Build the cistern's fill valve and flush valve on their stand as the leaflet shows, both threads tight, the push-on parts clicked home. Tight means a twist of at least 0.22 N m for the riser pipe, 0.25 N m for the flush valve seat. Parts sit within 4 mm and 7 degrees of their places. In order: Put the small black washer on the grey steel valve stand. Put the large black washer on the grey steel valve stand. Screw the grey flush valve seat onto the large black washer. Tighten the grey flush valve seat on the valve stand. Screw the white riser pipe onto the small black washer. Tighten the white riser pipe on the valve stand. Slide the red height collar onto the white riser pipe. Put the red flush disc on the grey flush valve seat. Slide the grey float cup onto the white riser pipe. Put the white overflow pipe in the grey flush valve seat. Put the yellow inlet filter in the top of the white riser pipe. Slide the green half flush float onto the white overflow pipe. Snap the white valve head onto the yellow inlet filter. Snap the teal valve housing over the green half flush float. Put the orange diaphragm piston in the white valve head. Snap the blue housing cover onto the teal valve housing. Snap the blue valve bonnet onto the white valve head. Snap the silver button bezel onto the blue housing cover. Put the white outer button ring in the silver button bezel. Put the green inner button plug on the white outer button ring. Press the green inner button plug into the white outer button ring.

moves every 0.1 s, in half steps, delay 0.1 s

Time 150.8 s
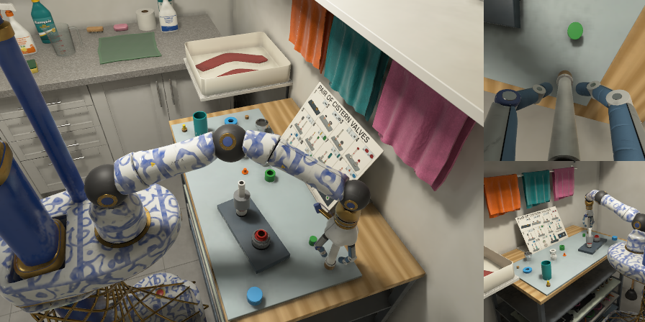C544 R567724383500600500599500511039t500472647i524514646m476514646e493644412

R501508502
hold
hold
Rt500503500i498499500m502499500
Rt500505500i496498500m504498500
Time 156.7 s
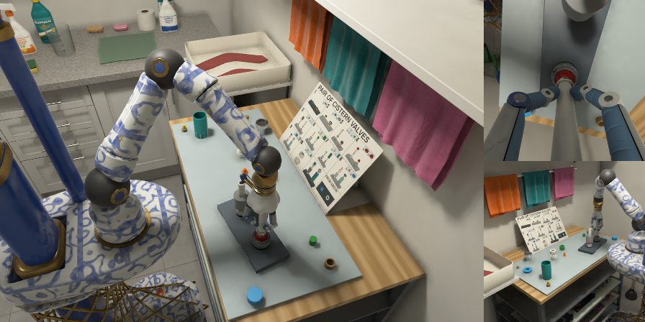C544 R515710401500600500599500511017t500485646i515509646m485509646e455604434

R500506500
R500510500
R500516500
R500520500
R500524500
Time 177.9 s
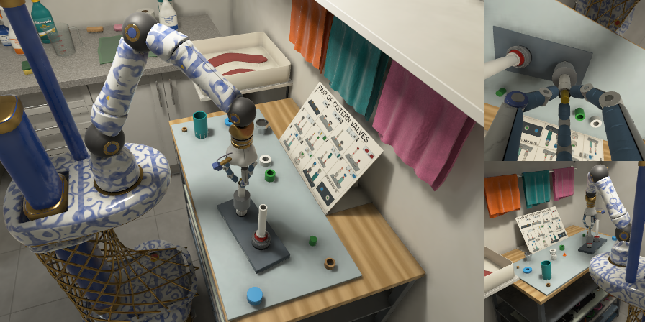C544 R500694429500600500480500598020t500482646i516509646m484509646e437595464

R500490500
R500484500
R501478502e492496503
R501480502e493498505
R500486500
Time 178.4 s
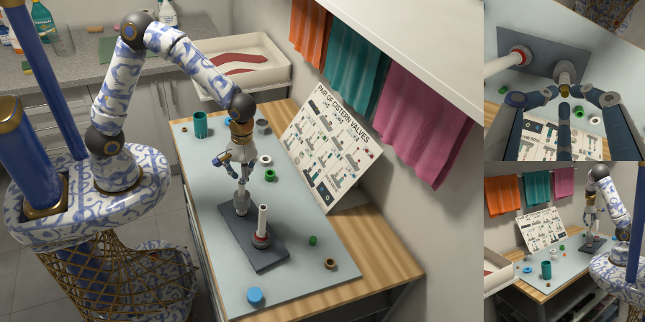C544 R500690429500600500480500598020t500482646i516509646m484509646e435594464

R500494500
R500498500
Rt500502500i498499500m501499500
Rt500504500i496498500m503498500
hold
Rt500504500i496498500m504498500
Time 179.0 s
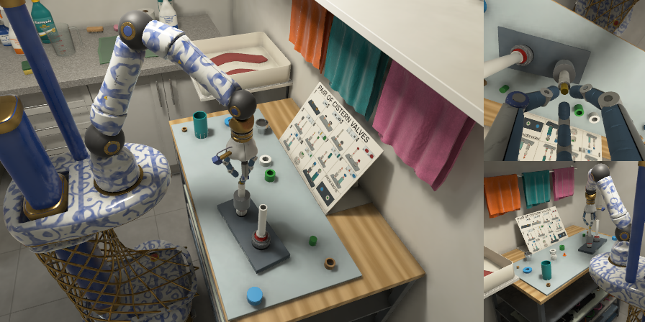C544 R500689429500600500480500598015t500485646i514508646m486508646e434594464

Rt500504500i496498500m504498500
Rt500504500i496498500
Rt500504500i496498500m504498500
Rt500504500i496498500m504498500
Rt500504500i496498500m504498500
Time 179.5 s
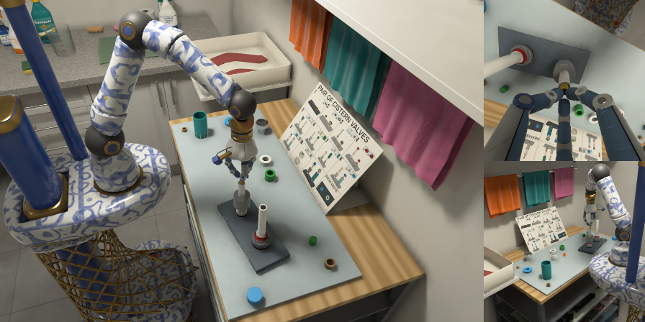C544 R500689429500600500480500598003t500491646i508505647m491505646e434594464

Rt500504500i496497500m504498500
Rt500502500i498498500m503498500
R500506500t500504498i494496497m505497497
R500512500t500505497i493496496m506496496
R500514500
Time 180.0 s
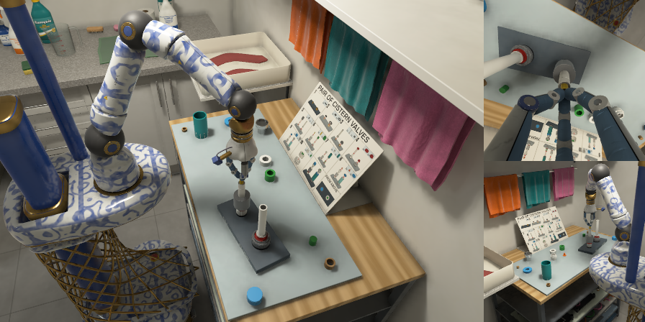C544 R500690429500600500480500598000t500493647i507504648m493504647e435594464

R500514500t500505498
R500516500t500507497i491495495m508495496
R500514500t500509496i489494494m511494494
Rt500510495i488493493m512494493
Rt500510495i487493492m513493492
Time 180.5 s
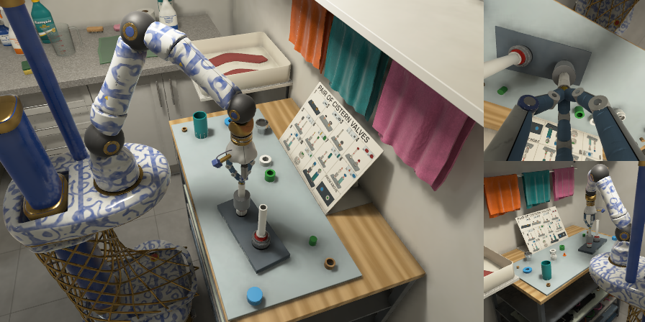C544 R500692430500600500480500598000t500494647i506503647m493503647e436595464

Rt500511494i486492491m514492491
Rt500512493i485491490m515492490
R500510500i484491489m516491489
R502496499t500513493i483490489m517491489
R503480503
R511468519t500504496i492495493m508496493
R523468540t500485500i511506499m490506499
R539484565t500475500i523513500m478513500e511514530
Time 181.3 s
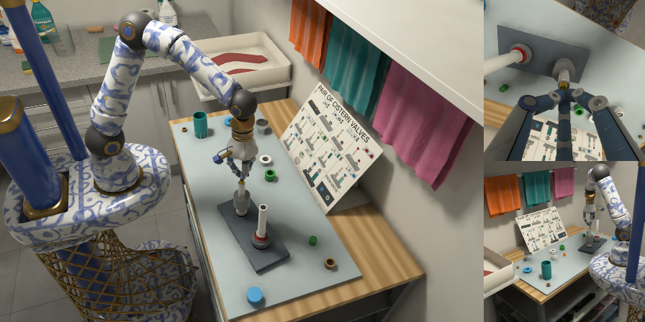C544 R502687432500600500480500598000t500493646i506504646m493504646e434594465

R550502582t500474501i523514501m477513502e523524540
R553524585e532532541
R549544580e539538541
R544560573e540542539
R540572568i501500500m499501500e539544537
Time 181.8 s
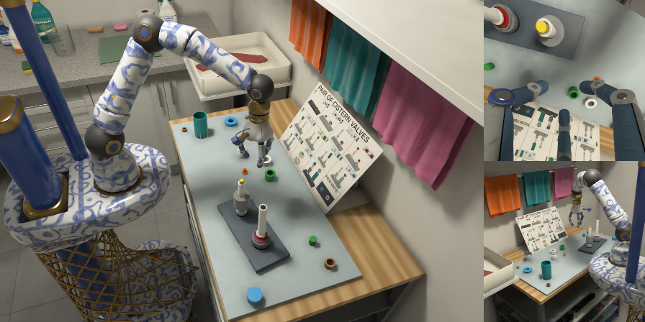C544 R515693454499600499480500598052t500465647i529517646m470517647e443604477

R537578559e540548532
R533584554e539550530
R529586549e536552527
R526582542e534552524
R519566529e525542516
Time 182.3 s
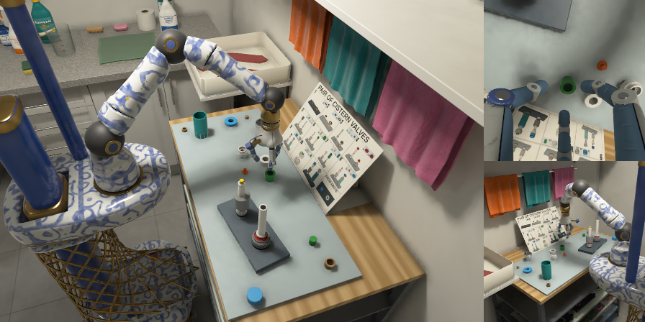C544 R524715470499600499480500598053t500465647i530517646m470517647e454618485

R511546519
R507528512
R505516507
hold
R500502500
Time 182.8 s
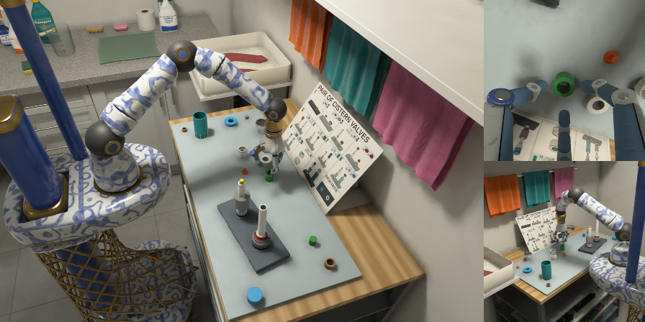C544 R527725474500600500480500598053t500465647i530517646m470517647e457623487

R500500500
hold
R500502500
R500514500
R502528499
R502532499
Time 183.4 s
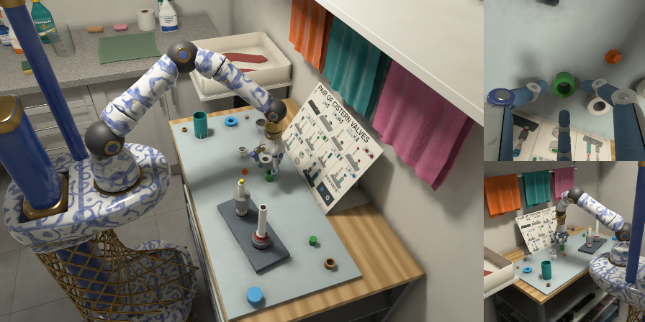C544 R527727474500600500480500598053t500465647i530517646m470517647e458625487

R499528498
R497520499
R500512500
R500506500
R500502500
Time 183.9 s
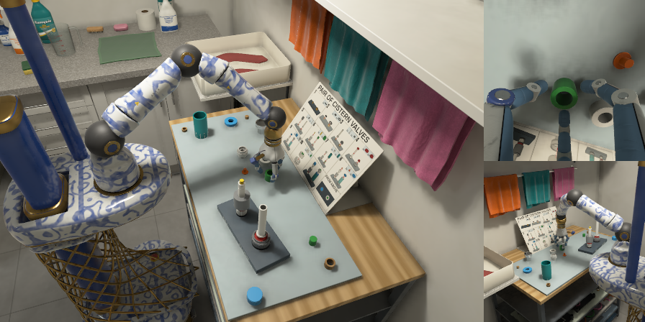C544 R527733474500600500480500598053t500465647i530517646m470517647e460627487

hold
Rt500503500i498499500m503498500
Rt500505500i496498500m505497500
Rt500505500
Rt500505500i496498500m505497500
Rt500505500i496498500m505497500
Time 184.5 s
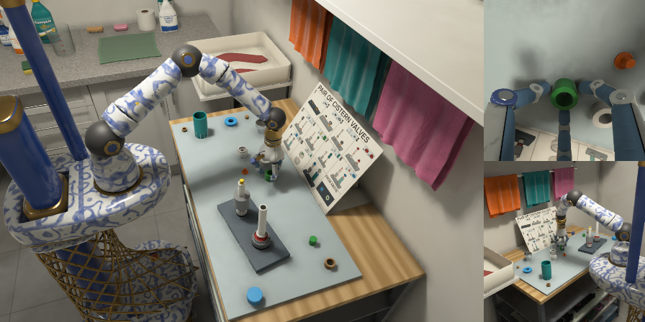C544 R527733474500600500480500598044t500470647i527515646m474515647e460627487

Rt500505500i496498500m505497500
Rt500505500i496498500m505497500
Rt500505500i496497500m505497500
Rt500503499i496498499m504498498
Rt500506497i491495496m509495495
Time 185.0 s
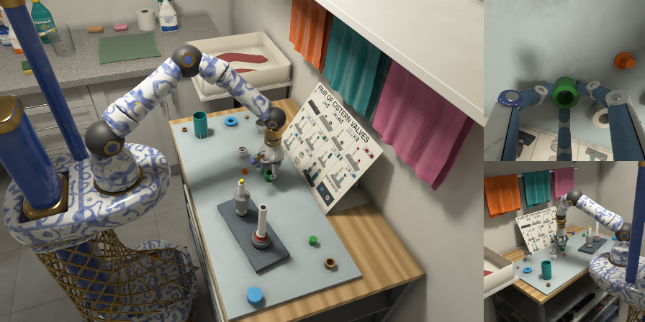C544 R527733474500600500480500598035t500475647i523514647m479512648e460627487

Rt500510495i486492493m514492492
hold
Rt500510496m513493494
hold
hold
R499486498
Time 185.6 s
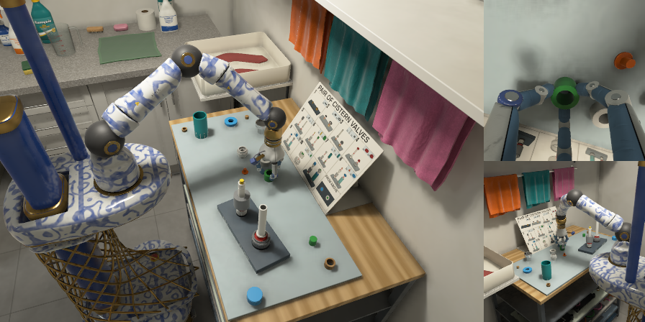C544 R527733474500600500480500598033t500476646i522513646m480511646e460627487

R499468492e491484499
R498450471e488474490
R495440451e487464477
R494430438e486458469
R495422429e487458464
